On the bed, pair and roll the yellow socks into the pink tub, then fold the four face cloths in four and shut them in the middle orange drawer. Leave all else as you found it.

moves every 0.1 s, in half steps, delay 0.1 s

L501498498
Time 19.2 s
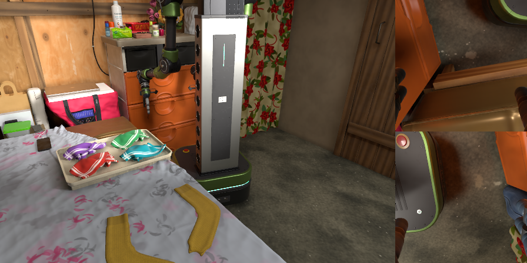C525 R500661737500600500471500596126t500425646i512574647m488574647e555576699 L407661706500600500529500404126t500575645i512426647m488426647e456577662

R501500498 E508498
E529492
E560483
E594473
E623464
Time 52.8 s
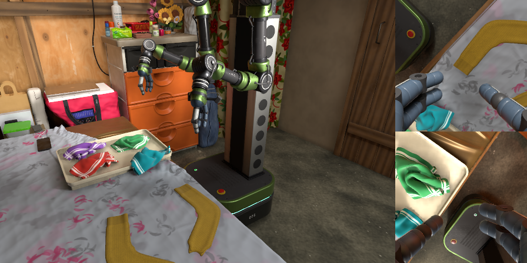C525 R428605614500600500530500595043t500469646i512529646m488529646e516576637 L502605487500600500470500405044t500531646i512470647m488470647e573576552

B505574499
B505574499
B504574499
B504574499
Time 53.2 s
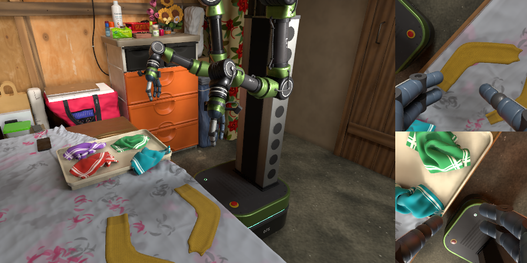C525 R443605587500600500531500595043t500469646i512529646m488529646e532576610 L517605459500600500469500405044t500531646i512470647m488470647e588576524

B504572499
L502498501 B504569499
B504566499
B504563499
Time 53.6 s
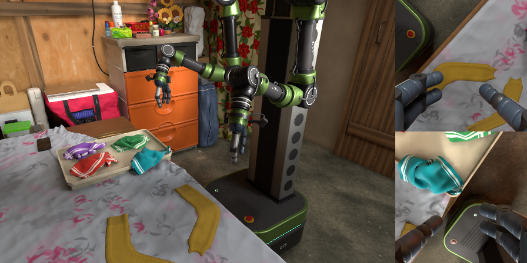C525 R458605561500600500531500595043t500469646i512529646m488529646e546576584 L531605433500600500469500405044t500531646i512470647m488470647e602576498

B504559499
B503554499
B503548499
B502542500
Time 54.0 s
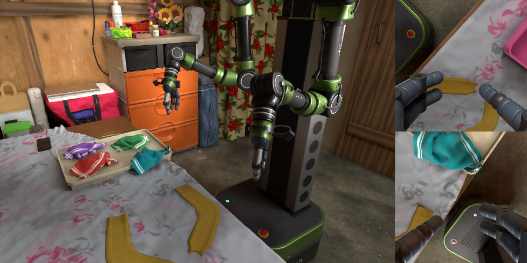C525 R469605540500600500531500595043t500469646i512529646m488529646e557576563 L542605411500600500469500405044t500531646i512470647m488470647e613576477

B502536500
B502530500
B502524499
B501517500
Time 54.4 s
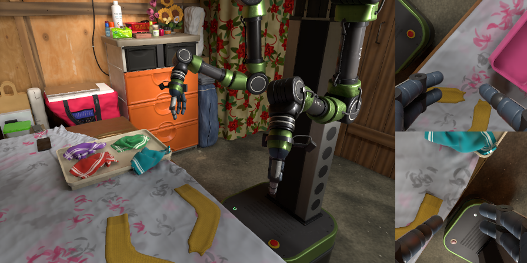C525 R476605527500600500531500595043t500469646i512529646m488529646e564576552 L549605399500600500469500405044t500531646i512470647m488470647e619576466

B500509500
hold
hold
hold
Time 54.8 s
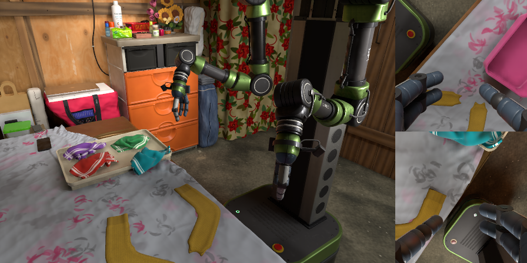C525 R478605524500600500531500595043t500469646i512529646m488529646e565576550 L551605396500600500469500405044t500531646i512470647m488470647e621576464

hold
hold
hold
R502506501e500506500 L502506501e500506500
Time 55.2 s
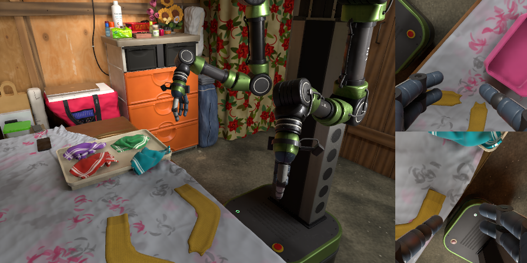C525 R478605524500600500531500595043t500469646i512529646m488529646e565576550 L551605396500600500469500405044t500531646i512470647m488470647e620576464

R502518501e500520500 L502518501e500520500
R502536501e500538500 L502536501e500538500
R502552501e502550501 L502552501e502550501
R502566501e504554500 L502566501e503554502
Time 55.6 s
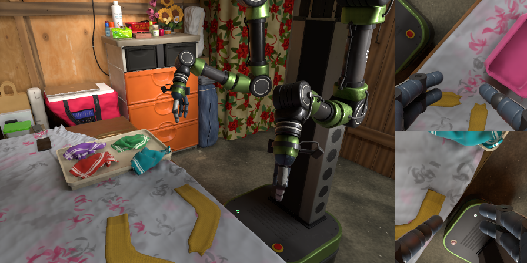C525 R478608525500600500531500595043t500469646i512529646m488529646e565580550 L551608396500600500469500405044t500531646i512470647m488470647e621580464

R502566501e504554500 L502566501e503554502
R502560501e502554501 L502560501e502554501
R500554500e500556500 L500554500e500554500
R500554500e500556500 L500554500e500556500
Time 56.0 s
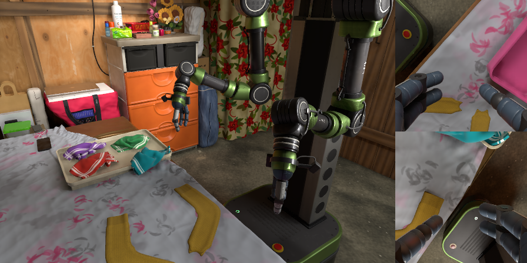C525 R478619525500600500531500595043t500469646i512529646m488529646e566589550 L551619396500600500469500405044t500531646i512470647m488470647e621589464

R500552500e498556499 L500552500e498556499
R502554501e500556500 L502554501e500556500
R502554501e500556500 L502554501e500556500
R502552501e500556500 L502552501e500556500
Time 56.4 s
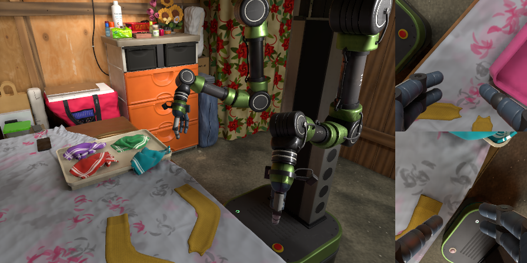C525 R478628524500600500531500595043t500469646i512529646m488529646e565598550 L551628396500600500469500405044t500531646i512470647m488470647e621598464

R500542500e496556500 L502544501e497556498
R500528500e496542500 Le497542498
L500512500
R502504501
